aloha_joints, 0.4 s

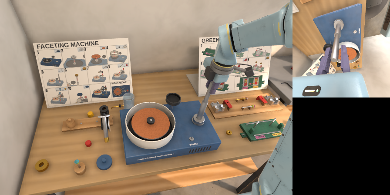R joints 90 9 -8 115 -16 65 -115, 10 -386 262, 0 0 -100, 3 100 0, 24. Torso joints 477. Base. Camera 344 29 690, -16 -69 -71, -98 19 4
[1.577, 0.153, -0.140, 2.016, -0.281, 1.138, -2.013, 0.34, 0.477, 0.000, 0.000, 0.000]

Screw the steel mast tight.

[1.697, 0.159, -0.023, 2.005, -0.302, 1.135, -2.613, 0.34, 0.477, 0.000, 0.000, 0.000]
